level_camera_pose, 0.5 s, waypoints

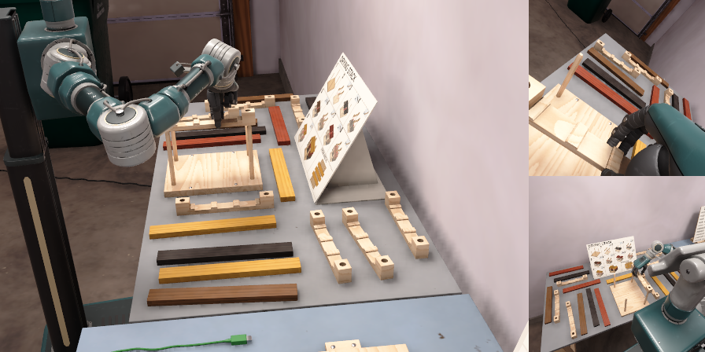R -146 602 1498, -2 100 1, -9 -2 100, 22, tips 15 30 124, 24 66 125, 5 66 125, -10 42 56, -22 41 51. Base. Camera 796, -2 46 89, 100 5 0
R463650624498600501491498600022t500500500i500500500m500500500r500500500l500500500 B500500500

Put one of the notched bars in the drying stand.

R463676624498600501491498600007t503531487i498483494m500483493r500501500
